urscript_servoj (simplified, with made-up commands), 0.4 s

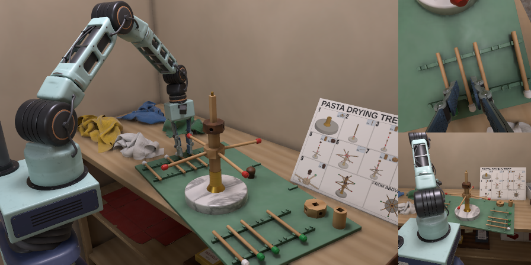R joints -29 50 -5 86 -4 49 124, 536 208 73, -2 -14 -99, -99 10 0, 28. Torso joints 396. Base. Camera -174 -966 700, 51 77 -38, 82 -57 -5
servoj([-0.5145, 0.8740, -0.0943, 1.4937, -0.0622, 0.8526, 2.1676])
rq_move(203)
set_torso([0.396])
set_base([0.000, 0.000, 0.0000])

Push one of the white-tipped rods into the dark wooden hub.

servoj([-0.5193, 0.9289, -0.1011, 1.4986, -0.0565, 0.7845, 2.1793])
